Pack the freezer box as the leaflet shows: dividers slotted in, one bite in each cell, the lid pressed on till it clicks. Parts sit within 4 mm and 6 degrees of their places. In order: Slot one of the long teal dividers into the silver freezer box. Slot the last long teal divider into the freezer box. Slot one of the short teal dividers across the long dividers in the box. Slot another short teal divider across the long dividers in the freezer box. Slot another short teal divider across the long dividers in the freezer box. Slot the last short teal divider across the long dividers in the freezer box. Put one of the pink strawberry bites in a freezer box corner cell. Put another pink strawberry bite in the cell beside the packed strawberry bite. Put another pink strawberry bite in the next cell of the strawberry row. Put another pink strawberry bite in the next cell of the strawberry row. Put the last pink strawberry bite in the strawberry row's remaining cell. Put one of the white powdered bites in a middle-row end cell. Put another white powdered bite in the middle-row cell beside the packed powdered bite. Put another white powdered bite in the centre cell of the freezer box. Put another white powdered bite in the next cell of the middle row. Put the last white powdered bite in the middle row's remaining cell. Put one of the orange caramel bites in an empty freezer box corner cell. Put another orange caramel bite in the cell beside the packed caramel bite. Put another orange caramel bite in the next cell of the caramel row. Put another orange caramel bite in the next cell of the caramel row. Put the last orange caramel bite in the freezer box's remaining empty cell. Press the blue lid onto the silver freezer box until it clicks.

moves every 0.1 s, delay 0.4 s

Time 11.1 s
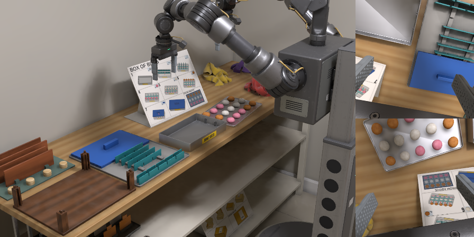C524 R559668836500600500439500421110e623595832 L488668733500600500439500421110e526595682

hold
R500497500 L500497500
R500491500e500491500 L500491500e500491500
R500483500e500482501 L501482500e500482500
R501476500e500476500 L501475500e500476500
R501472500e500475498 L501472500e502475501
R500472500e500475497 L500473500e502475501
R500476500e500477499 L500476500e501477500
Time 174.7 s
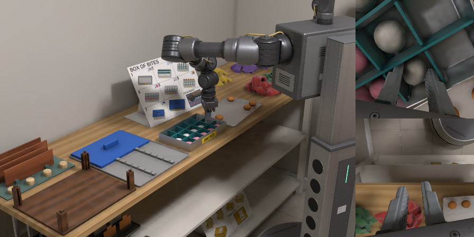C524 R673672838500600500458500409020e732582839 L536743778500600500487500599031e498642742

hold
L501491500
L501475500
L505468511
L514474530
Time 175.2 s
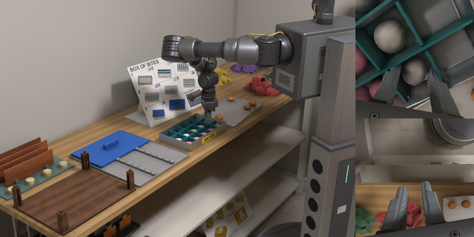C524 R673672838500600500458500409020e732582839 L536743778500600500486500599037e498642742

L521485546500501500500
L523494552
L524499554
L524500554e531500546
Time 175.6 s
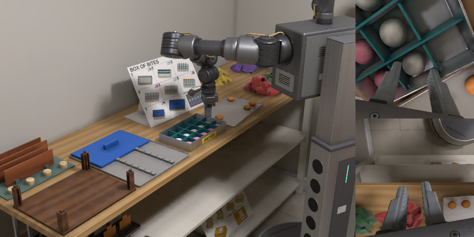C524 R672671838500600500458500409020e732582839 L537736779500600500486500599037e498637743

L524500553e533500544
L524499552e537499540
L525499554
L523499554
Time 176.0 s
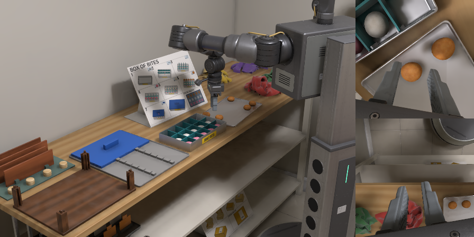C524 R673672838500600500458500409020e732582839 L546732799500600500487500599037e508635761

L523500554
L523501552
L524502552
L523504552
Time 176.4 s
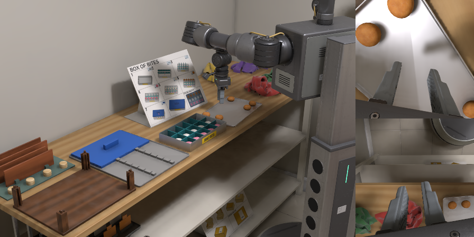C524 R673672838500600500458500409020e732582839 L556732821500600499487501599037e523635778

L519508544
L514514532
L507513518
L502507508
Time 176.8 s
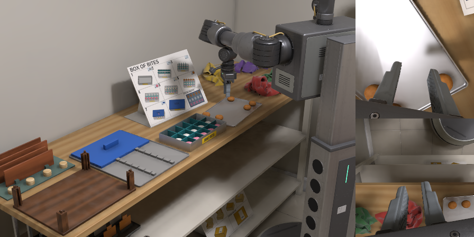C524 R673671838500600500458500409020e732582839 L565732844500600499487501599037e543638793

hold
hold
hold
L500508500500500500509
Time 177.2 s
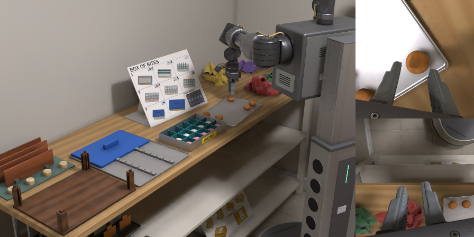C524 R673672838500600500458500409020e732582839 L572736858500600499487501599037e565645800

L500515499
L500517499
L499513500
L500508500
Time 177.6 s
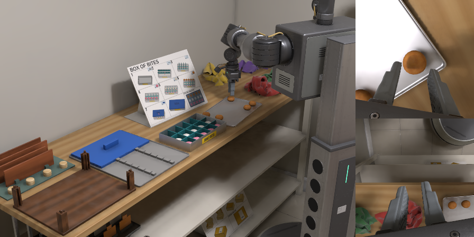C524 R673671838500600500458500409020e732582839 L572737858500600500487500599037e566645801

hold
hold
hold
hold
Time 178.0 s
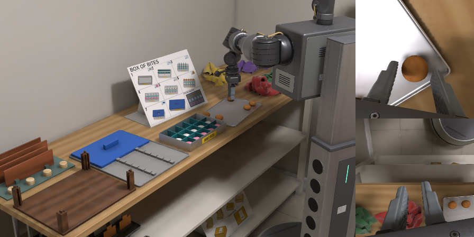C524 R673672838500600500458500409020e732582839 L572743858500600500487500599046e569650800

hold
L500500499500500500484
hold
hold
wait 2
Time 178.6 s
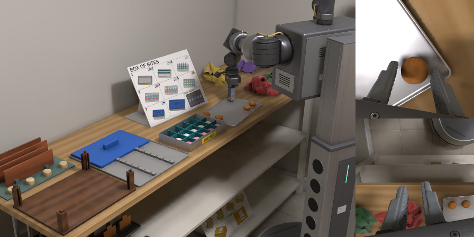C524 R673672838500600500458500409020e732582839 L572743858500600500487500599046e569651800

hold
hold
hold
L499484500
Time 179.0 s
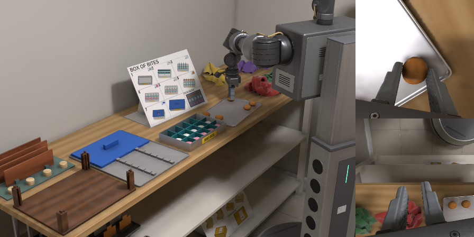C524 R673672838500600500458500409020e732582839 L572743858500600500487500599033e569651800

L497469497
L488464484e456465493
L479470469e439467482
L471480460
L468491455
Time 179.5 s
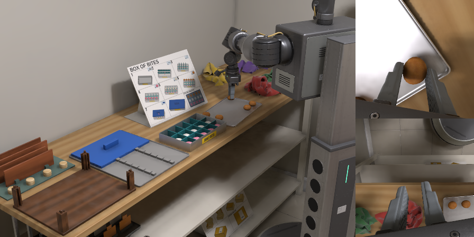C524 R673672838500600500458500409020e732582839 L572739858500600500487500599032e568649800

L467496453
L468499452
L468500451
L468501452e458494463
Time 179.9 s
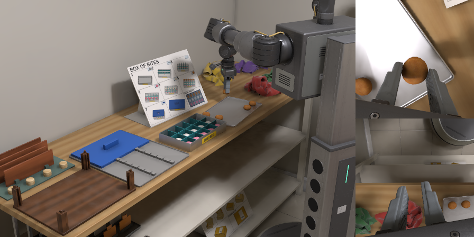C524 R673672838500600500458500409020e732582839 L563729845500600501487499599034e546637794

L467501452
L467500453
L467500453
L467500453
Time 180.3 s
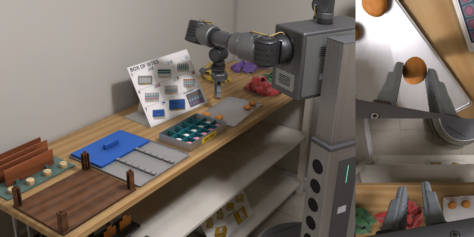C524 R673672838499600500458500409020e732582839 L550728826500600501487499599032e524635780

L468500453
L467500453
L467500454
L468500454e482497450
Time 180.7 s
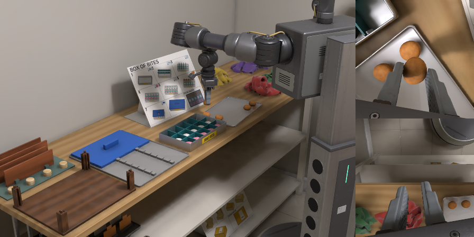C524 R673672838500600500458500409020e732582839 L536728806500600500487500599031e508633762

L468500453e484496447
L468500454
L467500453
L467500453
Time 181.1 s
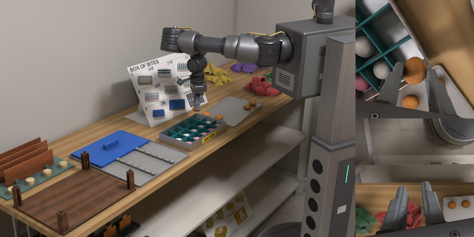C524 R673672838500600500458500409020e732582839 L522728787500600500487500599032e498633741

L467500453
L468501453
L469505455
L471509458
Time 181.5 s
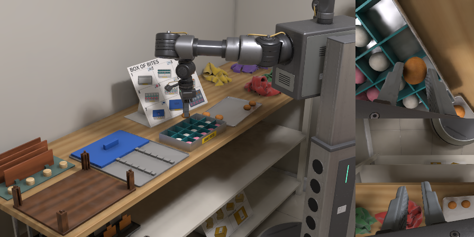C524 R673671838500600500458500409020e732582839 L509728768500600500487500599032e492632719

L479514469
L487517481
L494512492500500501500
L498505498
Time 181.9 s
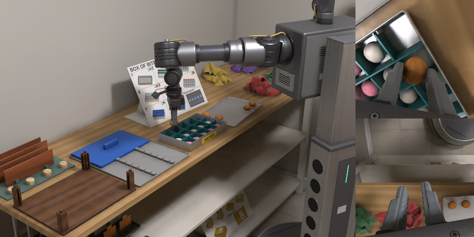C524 R673671838500600500458500409020e732582839 L496730749501600500487500599032e492635696

hold
hold
hold
L500501501
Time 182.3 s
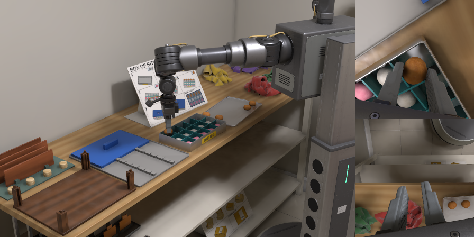C524 R672671838500600500458500409020e732582839 L491735742500600500487500599032e494637688

L500503501
L500504501
L500505500
L500505500
L500506500
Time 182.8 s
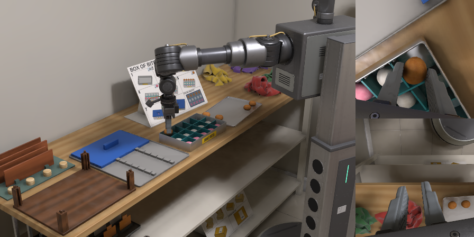C524 R673671838500600500458500409020e732582839 L491735742500600500487500599032e494637688

L500505500
L500505500
L500505500
L500505500
